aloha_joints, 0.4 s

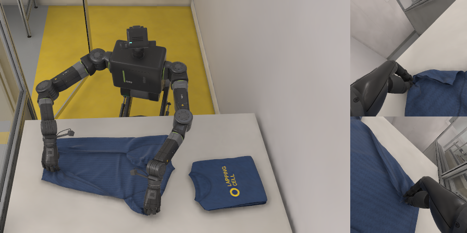R joints 81 45 -61 78 65 -66 14, 667 -276 827, 0 0 -100, 96 27 0, 0, tips 12 45 125, 22 53 126, 4 49 127, -13 47 122, -28 49 109. L joints 96 17 -88 36 68 -48 30, 798 216 816, 9 1 -100, -99 -6 -9, 0, tips 15 -44 124, 22 -51 126, 7 -46 125, -13 -47 121, -27 -49 109. Torso joints 171. Base. Camera 1601 350 2465, -65 -5 -76, -16 98 8
[1.681, 0.305, -1.543, 0.630, 1.180, -0.844, 0.524, 0.00, 0.015, -0.044, 0.124, 0.022, -0.051, 0.126, 0.007, -0.046, 0.125, -0.013, -0.047, 0.121, -0.027, -0.049, 0.109, 1.418, 0.779, -1.067, 1.362, 1.130, -1.143, 0.239, 0.00, 0.012, 0.045, 0.125, 0.022, 0.053, 0.126, 0.004, 0.049, 0.127, -0.013, 0.047, 0.122, -0.028, 0.049, 0.109, 0.171, 0.000, 0.000, 0.000]

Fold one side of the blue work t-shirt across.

[1.702, 0.337, -1.547, 0.687, 1.136, -0.826, 0.572, 0.01, 0.019, -0.076, 0.106, 0.019, -0.031, 0.116, 0.005, -0.037, 0.120, -0.013, -0.046, 0.121, -0.027, -0.050, 0.109, 1.457, 0.780, -1.081, 1.350, 1.153, -1.155, 0.242, 0.00, 0.019, 0.081, 0.107, 0.019, 0.031, 0.116, 0.005, 0.037, 0.119, -0.013, 0.047, 0.122, -0.028, 0.049, 0.109, 0.172, 0.000, 0.000, 0.000]
